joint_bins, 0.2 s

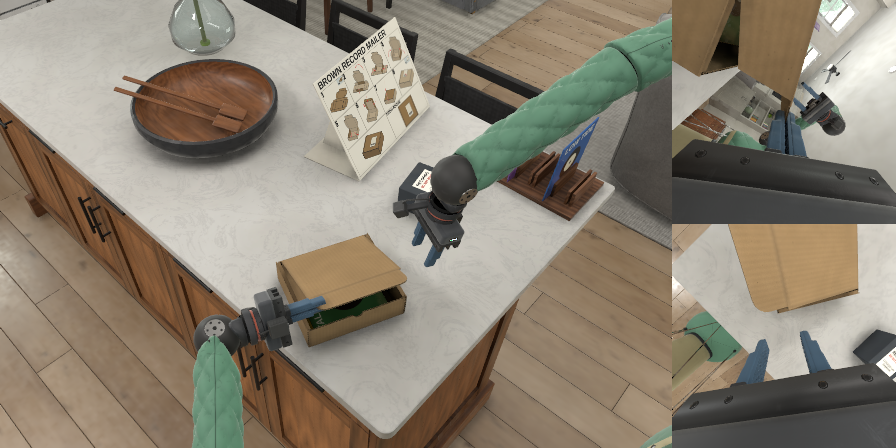R joints 121 25 -122 115 101 -57 4, 684 14 1127, 13 10 -99, 97 -22 11, 45. L joints 37 51 -39 95 148 -75 31, 730 241 1072, -22 -97 0, 40 -9 91, 2. Torso joints 760. Base. Camera 141 614 2049, 56 -39 -73, -58 -82 0

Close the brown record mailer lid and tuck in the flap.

128 128 128 128 128 128 128 104 128 128 128 128 127 128 125 0 128 128 128 128
